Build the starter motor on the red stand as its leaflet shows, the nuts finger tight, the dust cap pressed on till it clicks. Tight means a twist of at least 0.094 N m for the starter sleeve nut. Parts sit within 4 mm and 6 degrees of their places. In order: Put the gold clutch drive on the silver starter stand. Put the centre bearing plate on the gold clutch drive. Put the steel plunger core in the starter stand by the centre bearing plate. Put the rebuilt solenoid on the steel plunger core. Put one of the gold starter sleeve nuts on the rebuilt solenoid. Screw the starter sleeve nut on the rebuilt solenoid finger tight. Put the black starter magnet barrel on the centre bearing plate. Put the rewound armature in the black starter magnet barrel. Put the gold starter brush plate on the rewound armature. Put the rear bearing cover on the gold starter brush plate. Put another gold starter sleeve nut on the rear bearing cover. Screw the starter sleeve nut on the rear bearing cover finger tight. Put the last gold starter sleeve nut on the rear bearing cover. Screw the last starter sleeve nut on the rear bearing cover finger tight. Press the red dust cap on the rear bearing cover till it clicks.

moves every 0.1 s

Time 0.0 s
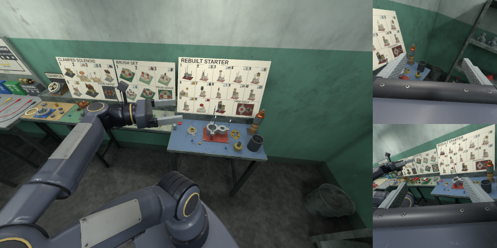C547 R581571255460507591589529536110e545542158 L497575337597507523524480405110e442565245 E559546

hold
R500497500 L500497500
R500490500e500491500 L500490500e500491500
R500483500e501482500 L501483500e500482500
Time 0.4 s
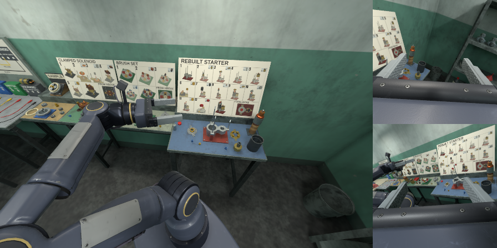C547 R581570255460507591589529536110e544542158 L497574337597507523524479405110e442565245 E559546

R501480500e501477501 L501481501e499478500
R501485501e501482501 L501485500e499483500
R500492501 L500491500
R500498500
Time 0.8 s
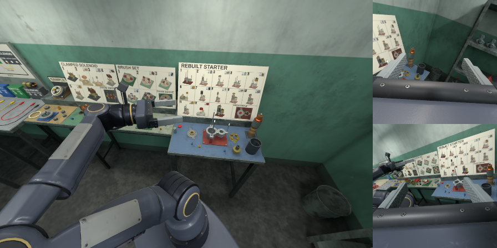C547 R581571255460507592589529536110e545542158 L497575337597507523524480405110e442566245 E559546

hold
hold
hold
B500501502
B500505509
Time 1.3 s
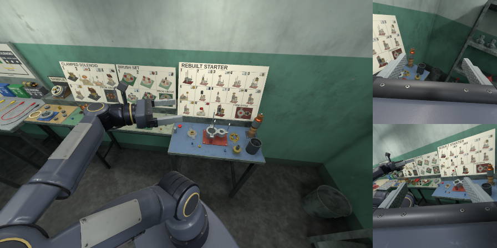C547 R581571255460507591589529536110e544542158 L497575337597507523524480405110e442565245 E559546

B500511519
B499518530
B498524540
B498530550
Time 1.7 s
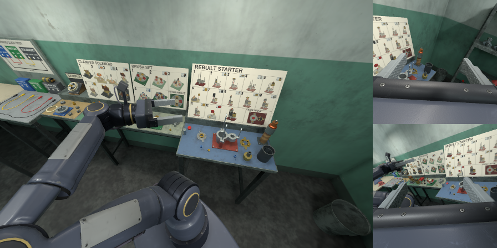C547 R581571255460507591589529536110e544542157 L497575337597507523524480405110e443566245 E559546

B497536560
B497540568
B496544574
B496546578
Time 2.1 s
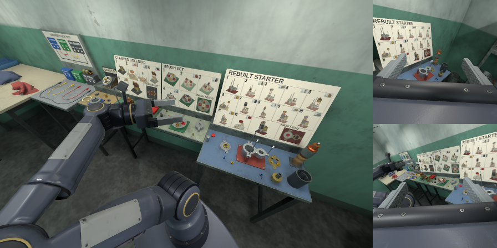C547 R581571255460507591588529536110e543542155 L497575337597507523524480405110e443566245 E559546

B495549582
B495549583
B495550585
B495549583
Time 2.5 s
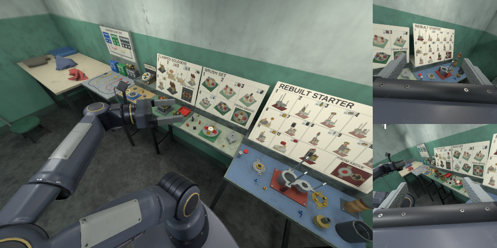C547 R581571255460507591589529536110e545542158 L497575337597507523524480405110e442565245 E559546

B495547581
B496544575
B496542572
B497539565
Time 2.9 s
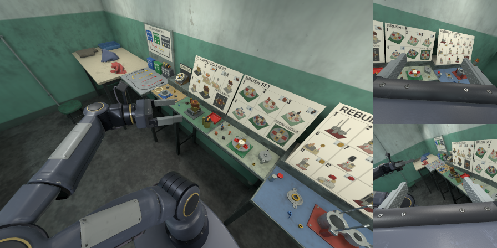C547 R581571255460507591589529536110e544542155 L497575336597507523524480405110e443566245 E559546

B497534557
B498528547
B499522537
B499516528
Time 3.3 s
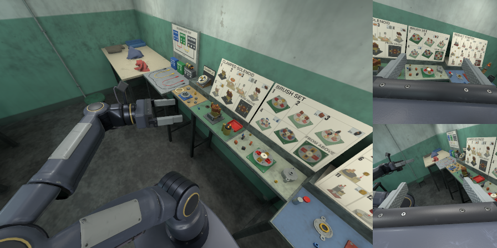C547 R581571255460507591589529536110e545542157 L497575336597507523524479405110e443565245 E559546

B499509515
hold
hold
hold
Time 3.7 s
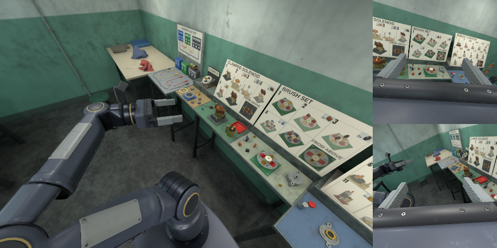C547 R581571255460507591589529536110e545542158 L497575337597507523524480405110e442565245 E559546

hold
hold
hold
E487500
E462499
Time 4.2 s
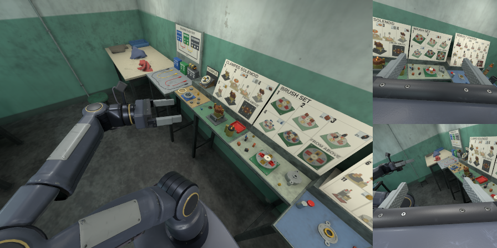C547 R581571257458507591588529538110e546542159 L495575336597507525526480406110e442565244 E558546

E427498
E394498
E369497
E356497
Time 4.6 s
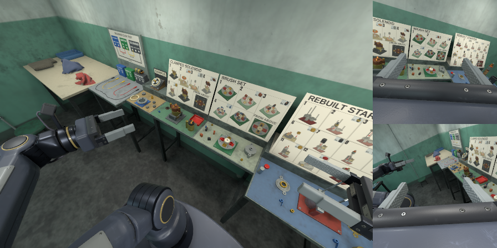C546 R566571282430507571569529566110e568542178 L458575327582507557557480420110e440566222 E537546

E358497
E375497
E404498
E441499
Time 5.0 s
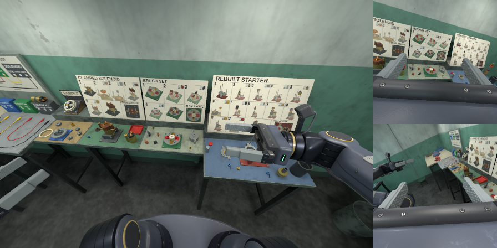C545 R527571308402507520521529593110e585543222 L412575286537507593591480465110e454566188 E504545

hold
hold
hold
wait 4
R500500502
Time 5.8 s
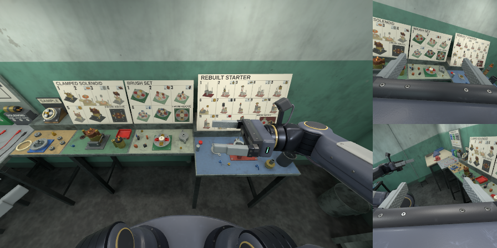C545 R521571309401507514515529595110e585543227 L408575280531507595594480471110e457566185 E500545

R499502506499502499500
R499504512499505498500
R499506518499507497500
R499508524498509497500e495496508
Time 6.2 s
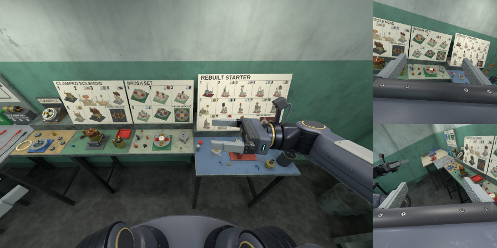C545 R521572312402509518519529594110e585542229 L408575280531507595594480471110e457566185 E500545

R499510530497511496500e493494510
R500513536496514495500e493494511
R503515540496516495500e495495513
R506518544496518494500e495495515
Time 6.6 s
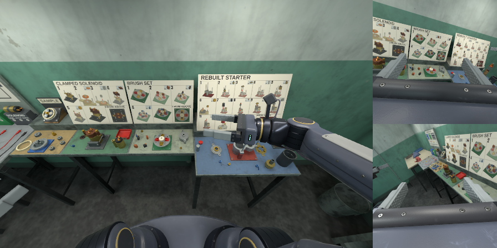C545 R521578327408517536539532586110e582540234 L408575280531507595594480471110e457566185 E500545

R509520546495519494500e496495517
R513522548495521494500e497496518
R518524549494523494500e498497520
R523526549494524493500e500498521
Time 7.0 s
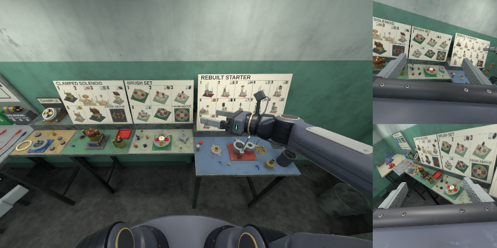C545 R526587346423527558564534569110e581538242 L408575280531507595594480471110e457566185 E500545

R529528548493526493500e503499523
R534530545492527494500
R537530539492527495500
R542530535491528495500e510505523
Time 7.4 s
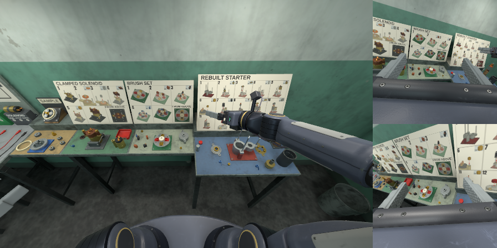C545 R539599364451540577587533537110e583538252 L408575280531507595594480471110e457566185 E500545

R546529529491529495500e513507521
R553530524491531496500e517509521
R552528516491529497500e518510519
R552527507489528497500e520511517
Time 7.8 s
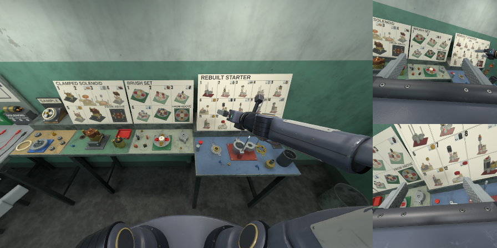C545 R559611374486553584595531496110e589541260 L408575280531507595594480471110e457566185 E500545

R552525499489528497500e521513514
R550522492490527498500e522514511
R549519486490527498500e523516508
R547516481489526499500e523516506
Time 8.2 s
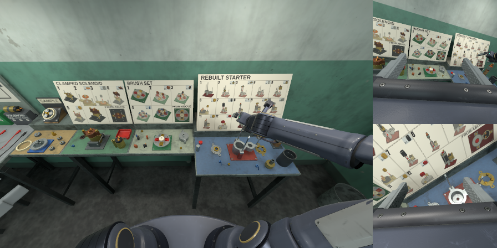C545 R580620371519565574587524456110e598547264 L408575280531507595594480471110e457566185 E500545

R544514477489524499500e522516503
R541512473489523499500e522516501
R537509471490522499500e520516499
R533506469491520500500e519515497
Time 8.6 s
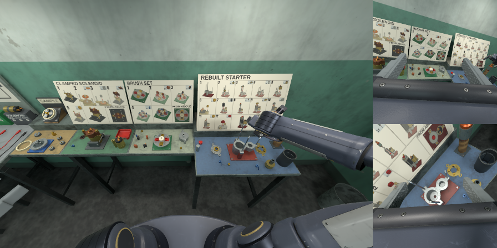C545 R596625360540574553568515428110e607553265 L408575280531507595594480471110e457566185 E500545

R528504470491518500500e517514496
R525503471492516500500e515513496
R520502473492514500500e513512496
R517500475493512500500e511510495
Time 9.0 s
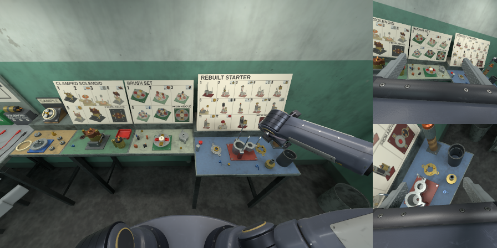C545 R606626349549579536551507414110e613559262 L408575280531507595594480471110e457566185 E500545

R513499480495510500500e508508496
R511499484496508500500e507506496
R507499488497505500500e505505498
R504499493498503500500e503503499
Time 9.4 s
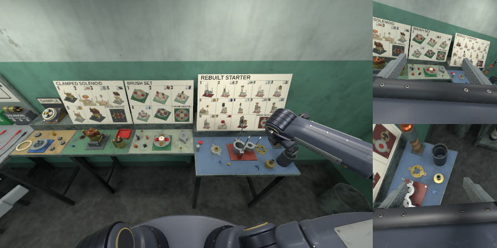C545 R611626341553582523539501408110e616562260 L408575280531507595594480471110e457566185 E500545

hold
hold
R499500500
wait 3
R499499500
hold
hold
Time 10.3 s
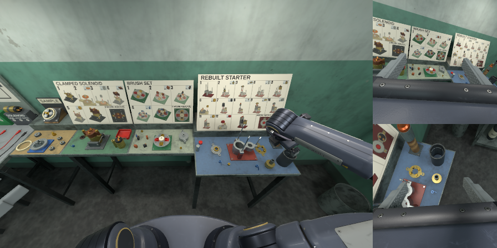C545 R612626340553582522538500407110e616562260 L408575280531507595594480471110e457566185 E500545

hold
R502509501500500500460
R506521503500500500460
R511535504499500500460
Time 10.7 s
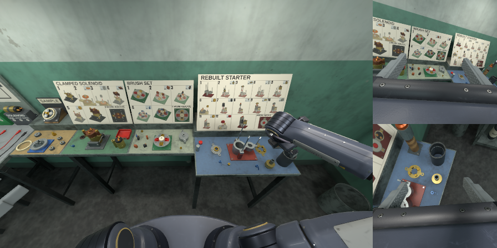C545 R613632341553582522538500407110e618563261 L408575280531507595594480471110e457566185 E500545

R514544505e516525514
R514551506500500500460e519531515
R514550505500500500460e517532514
R512547504500499500464e514530513
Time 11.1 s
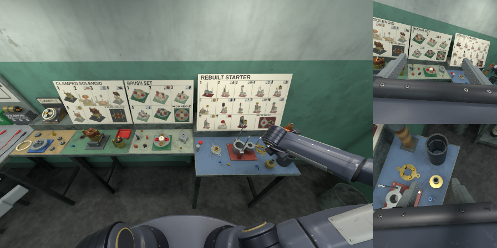C545 R620652343553582521537499407058e624575267 L408575280531507595594480471110e457566185 E500545

R511543503e512528511
R506531502e508521508
R502519501
R499508500
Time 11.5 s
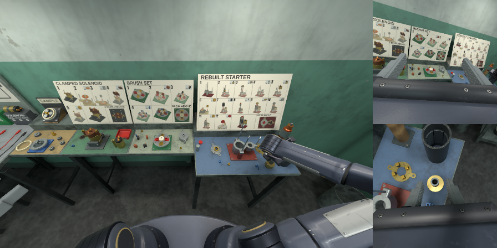C545 R622664344553582521538500408044e628584271 L408575280531507595594480471110e457566185 E500545

R499502500
hold
hold
R505504502
R511510505
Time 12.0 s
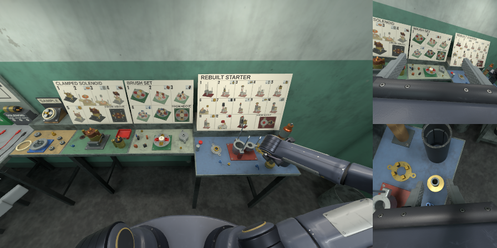C545 R623664344553582522538500408044e629584271 L408575280531507595594480471110e457566185 E500545

R511517505500501499500
R508520503
R503517502501500500500
R501510500
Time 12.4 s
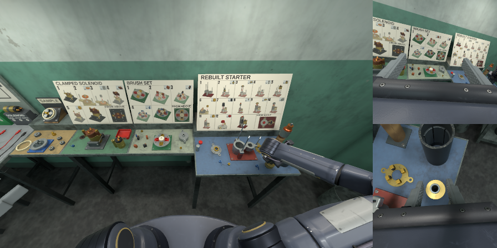C545 R626671346554582521537499407044e630590273 L408575280531507595594480471110e457566185 E500545

hold
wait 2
R500499500500500500460
R499499500500500500460
R499499500500500500460
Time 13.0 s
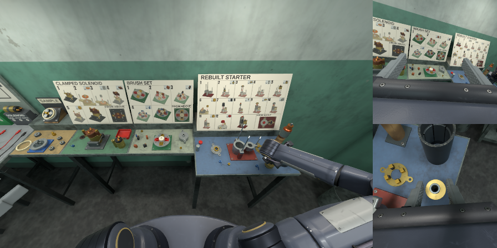C545 R626673346553582522538500407044e630590273 L408575280531507595594480471110e457566185 E500545

hold
R500500500500500500467
hold
hold
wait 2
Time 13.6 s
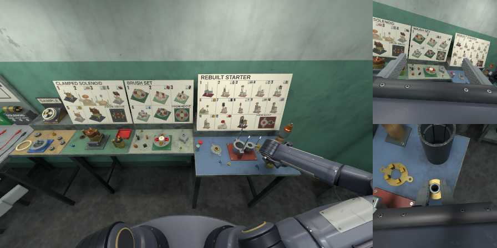C545 R626673346553582522538500407019e630590273 L408575280531507595594480471110e457566185 E500545

hold
R500494500
R500486500
R499471500e496484493
R497457501500501499500e493477491
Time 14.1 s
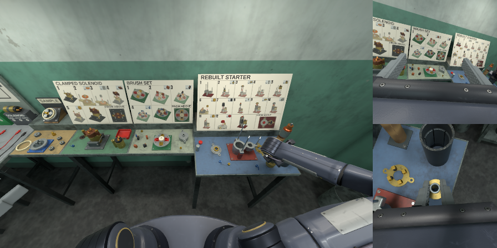C545 R626668346553582522538500407019e629587271 L408575280531507595594480471110e457566185 E500545

R494447503500503499500
R488444507500506499500
R478449514501507500500
R468457520501508500500e484489528
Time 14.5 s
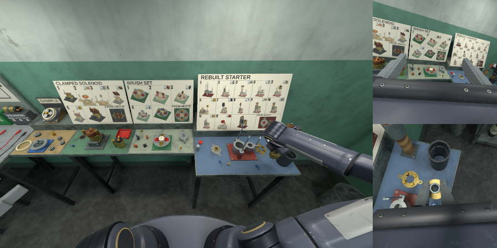C545 R622647348555582518531500405019e624576272 L408575280531507595594480471110e457566185 E500545

R460468526500508500500
R455479528500507500500
R452488530500507499500
R451493531501508499500
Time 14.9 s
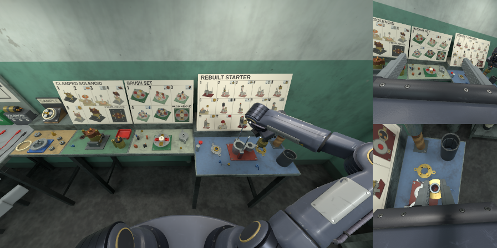C545 R605638360556582512521500402019e616576290 L408575280531507595594480471110e457566185 E500545

R451500531501507500500e465508550
R456508527501506500500e466508542
R471522517e479514530
R487533507
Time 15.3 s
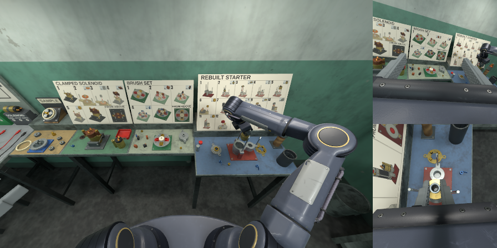C545 R588640370557582507513500401019e603581308 L408575280531507595594480471110e457566184 E500545

R499531501
R501520499
R500508498
hold
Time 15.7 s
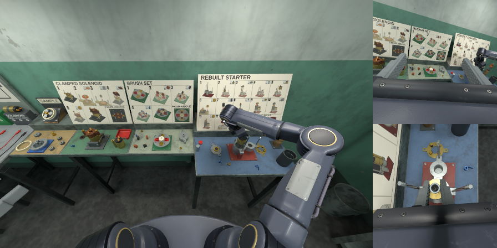C545 R587651371557582507512500401019e604585310 L408575280531507595594480471110e457566184 E500545

R499498499
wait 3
R500498499
hold
hold
R500498499
hold
hold
R499499498
R499500498
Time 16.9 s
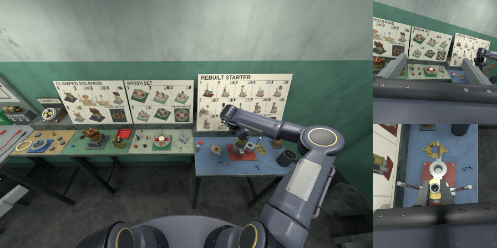C545 R587651371557582507513500401019e604585310 L408575280531507595594480471110e457566184 E500545

R499501497
R499503498
R499505498
R500506499
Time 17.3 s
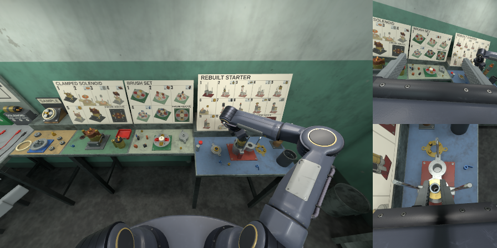C545 R587653370557582507513500401019e604586310 L408575280531507595594480471110e457566184 E500545

R500508499
R500509499
R499510499
R499509499500500501500
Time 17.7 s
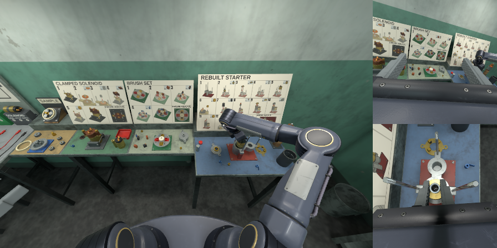C545 R587657370557582507512500401019e604588311 L408575280531507595594480471110e457566184 E500545

R499509499
R500509499
R500512499
R500515499
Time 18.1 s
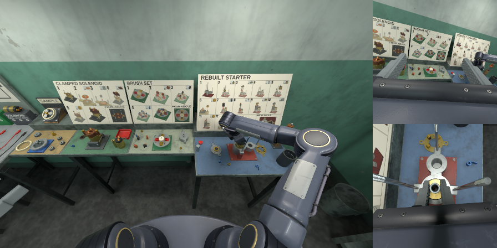C545 R587661370556582507512500401019e605590312 L408575280531507595594480471110e457566184 E500545

R499514500e501512504
R499512499
R500508499
R500504499
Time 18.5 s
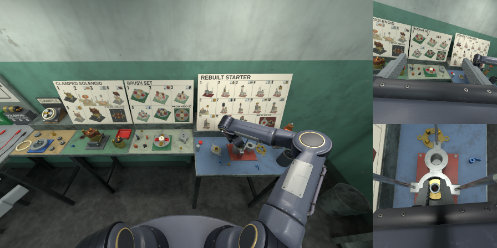C545 R587668370557582507512500401019e605594313 L408575280531507595594480471110e457566184 E500545

hold
hold
hold
R500499499500500499511
hold
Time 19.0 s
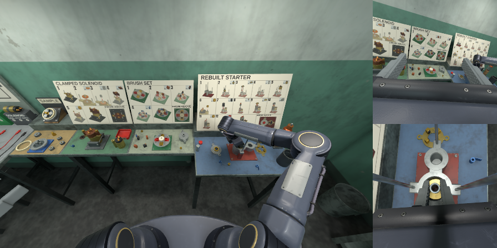C545 R587668370557582507512500401021e605595313 L408575280531507595594480471110e457566185 E500545

R499499499500500500500
hold
R500500499
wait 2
R500489500
